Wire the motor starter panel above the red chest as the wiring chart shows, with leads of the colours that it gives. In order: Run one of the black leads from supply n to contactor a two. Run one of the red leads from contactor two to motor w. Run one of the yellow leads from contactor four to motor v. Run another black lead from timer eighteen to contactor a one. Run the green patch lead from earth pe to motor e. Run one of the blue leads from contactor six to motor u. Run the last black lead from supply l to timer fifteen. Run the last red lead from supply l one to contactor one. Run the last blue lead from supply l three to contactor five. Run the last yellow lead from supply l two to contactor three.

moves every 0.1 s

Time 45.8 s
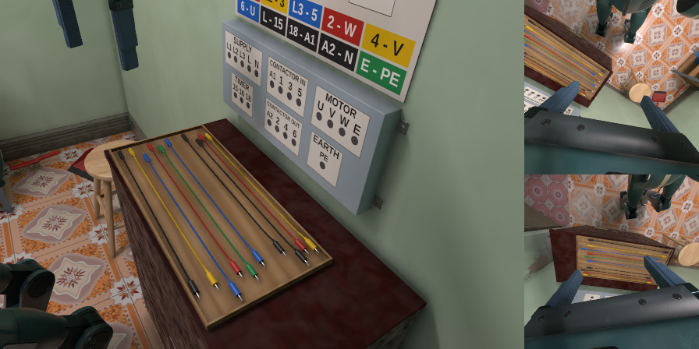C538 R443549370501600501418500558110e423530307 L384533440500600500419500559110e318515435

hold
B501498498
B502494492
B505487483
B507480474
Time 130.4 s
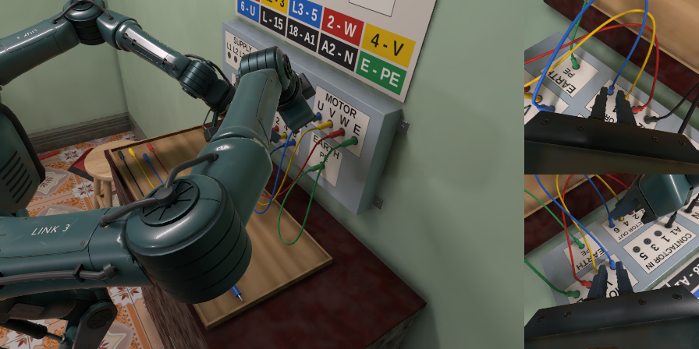C538 R519588406538565566451454574017e484559296 L507615424575566508452546575017e404563458

R455492471498504500500 L454492473500496502500e487480504
R454493470497508501500 L453493473500493503500e492481498
R456495468496512502500 L451495478501489504500e495480494
R459498467494516502500 L449498485502486505500e497481492
R466502468493518502500 L449501496502484506500e496483493
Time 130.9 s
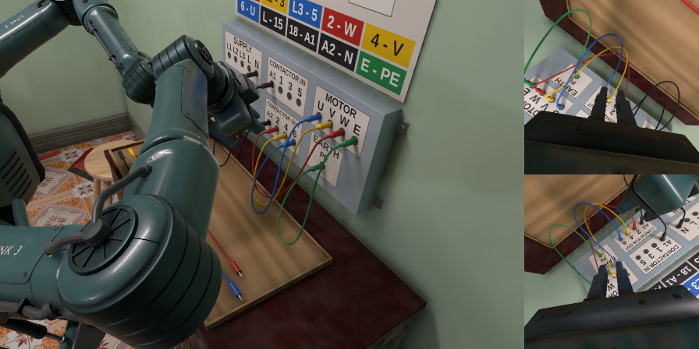C538 R496584390547569555465458583017e478553285 L483612411569569519440542568017e399553457

R473507470493519502500 L451504507501482507500e494486496
R482513473493519502500 L454507519501482507500e490490502
R488517476493519502497 L457510527502482507497e488494507
R491521478493519502500 L457513533502482507500e486497511
R491524479493519501500 L456514536502482507500e483499513
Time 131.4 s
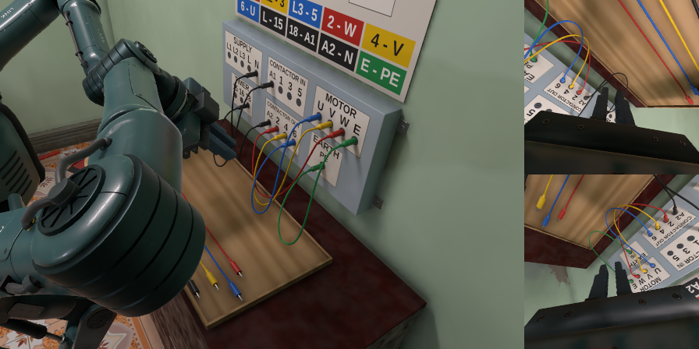C538 R487590377558575531493466594014e476547288 L461615419554575538420533549014e393548459

R490527479494519501500 L455515537502483506500e481501515
R489530479494519502500 L455517537502483506500e481504516
R488532480494518502500 L455518536502483507500e482505516
R487534481493518502500 L455519535502483507500e482507515
R486535482493518501500 L456520532502482507500e484508514
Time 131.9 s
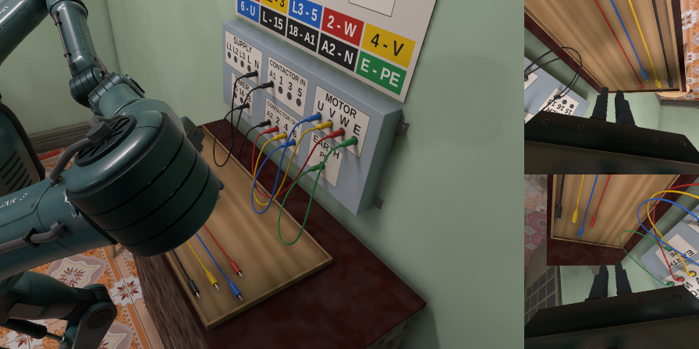C538 R482607365562579500528478593014e478545299 L435624439530578555405522521014e383550468

R486536484493519501500 L458520529502482506500e486510513
R486536486494519502500 L462520525502482506500e491511510
R485535489494519502500 L466520521502483507500e496511508
R486534490494519502500 L471519515502483507500e502511504
R487533491494519501500 L475518511502483506500e506511502
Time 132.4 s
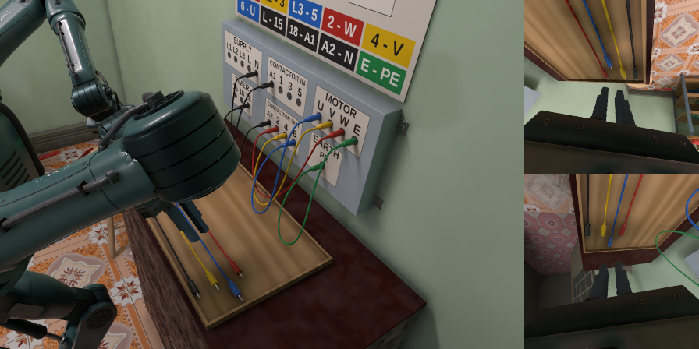C538 R474626358555578470559490580014e481550318 L416634451503578562401511491014e379556472

R490531491494519501500 L480516508502482506500
R493527490494518502500 L484514507502483506500
R497523489494517502500 L487513506502484506500
R499519489495516501500 L489511505501486505500e501526508
R501514492497511501500 L493508504501489503500e496533512
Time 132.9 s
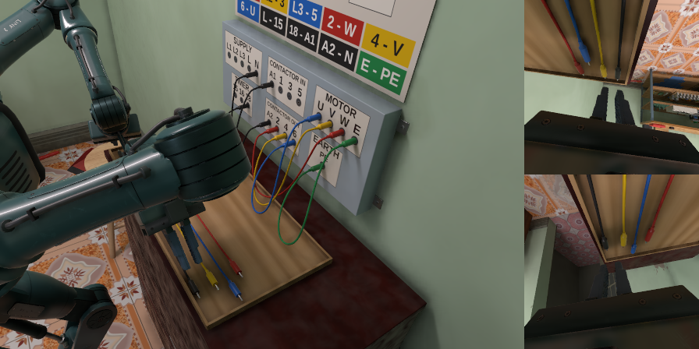C538 R471639353541575448580498560014e484560327 L408641454478575562407502464014e382564474

R501509494498507501500 L495506505501493502500e493529511
R501505497 Le496515506
hold
L500500500
R500500500
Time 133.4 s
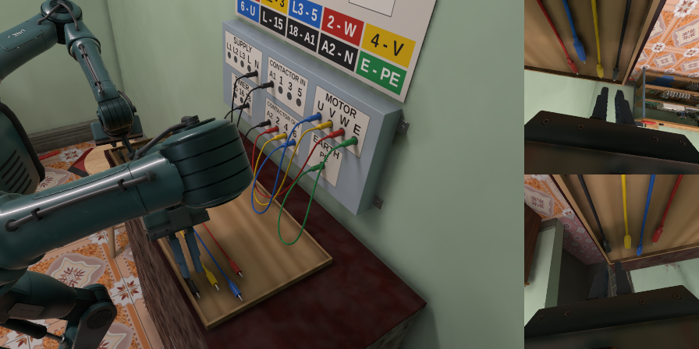C538 R472642351535574443585500553014e484562327 L406643456471574560410500457014e381571477

R500501500 L500502500
R500511501 L500511501e499516503
R499521503 L500521501e499528504
R499521502 L500521501499500501500e500525502
R500513501 L500514500e501514501
